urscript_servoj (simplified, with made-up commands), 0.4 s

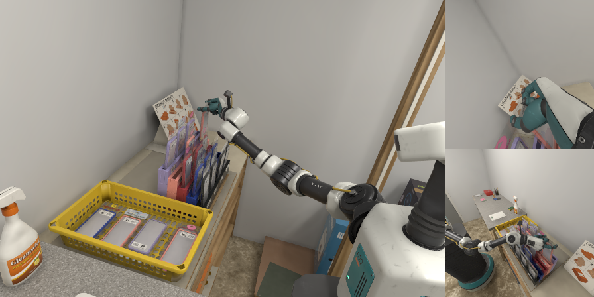R joints 44 58 53 1 -30 108, 531 -821 1205, 92 -25 -29, -19 -96 21, 40, tips 14 19 124, 21 42 63, 3 106 125, -10 38 59, -21 38 54. Torso joints 341. Base. Camera 380 444 1650, 2 -89 -45, -99 -9 13
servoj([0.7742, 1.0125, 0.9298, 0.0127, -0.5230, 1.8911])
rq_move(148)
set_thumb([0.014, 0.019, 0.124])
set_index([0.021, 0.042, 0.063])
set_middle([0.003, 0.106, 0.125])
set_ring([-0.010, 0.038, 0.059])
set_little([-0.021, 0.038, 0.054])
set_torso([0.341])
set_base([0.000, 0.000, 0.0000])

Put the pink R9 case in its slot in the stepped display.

servoj([0.7609, 1.0158, 0.9327, 0.0359, -0.5307, 1.9077])
rq_move(186)
set_thumb([0.013, 0.026, 0.124])
set_index([0.021, 0.042, 0.064])
set_middle([0.004, 0.099, 0.126])
set_little([-0.021, 0.037, 0.054])
